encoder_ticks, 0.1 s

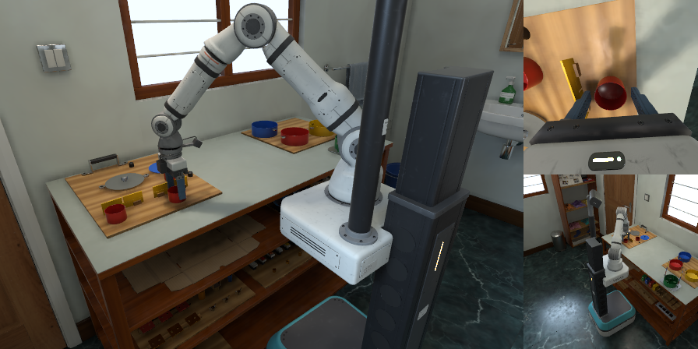R joints -44 39 101 -1 40 -46, 453 384 42, 1 0 -100, -100 -2 -1, 74. Torso joints 484. Base. Camera -453 713 541, 72 -54 -43, -60 -80 -1
1542,2489,3194,2042,2508,1524,74,484,0,0,2048

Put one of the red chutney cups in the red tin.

1542,2489,3193,2042,2510,1524,47,484,0,0,2048
